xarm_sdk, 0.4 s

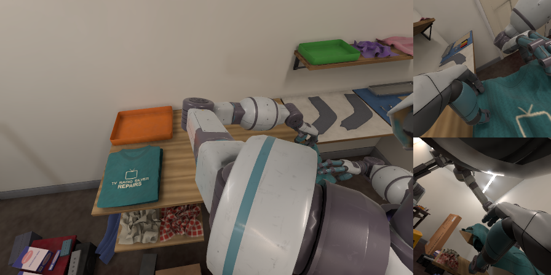R 599 -14 788, -47 76 -45, -24 38 89, 110, tips 21 -8 153, 30 123 155, 5 123 155. L 741 104 813, -1 1 -100, -66 75 1, 50, tips 21 -22 153, 30 -93 154, 5 -93 154. Base. Camera -133 181 1660, 62 35 -71, 43 -90 -6
right.set_servo_cartesian([598.7, -14.4, 787.6, 116.9, 0.0, -148.4])
right.set_gripper_position(788)
right.move_thumb(21.0, -7.7, 153.0)
right.move_index(30.2, 123.4, 154.7)
right.move_middle(5.3, 122.6, 154.6)
left.set_servo_cartesian([741.1, 103.5, 812.8, 179.2, 0.3, -138.6])
left.set_gripper_position(360)
left.move_thumb(21.4, -22.4, 153.0)
left.move_index(30.4, -92.9, 154.5)
left.move_middle(5.4, -93.4, 154.2)
base.move(0.0, 0.0, 0.0)

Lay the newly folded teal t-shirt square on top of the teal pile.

right.set_servo_cartesian([600.4, -16.2, 802.9, 116.7, 0.1, -148.5])
right.set_gripper_position(786)
right.move_thumb(21.1, -6.9, 153.0)
right.move_index(30.1, 122.6, 154.7)
right.move_middle(5.4, 122.7, 154.6)
left.set_servo_cartesian([741.2, 103.4, 812.6, 179.1, 0.3, -138.6])
left.set_gripper_position(354)
left.move_thumb(21.4, -22.8, 152.9)
left.move_index(30.6, -93.1, 154.5)
left.move_middle(5.4, -93.6, 154.3)
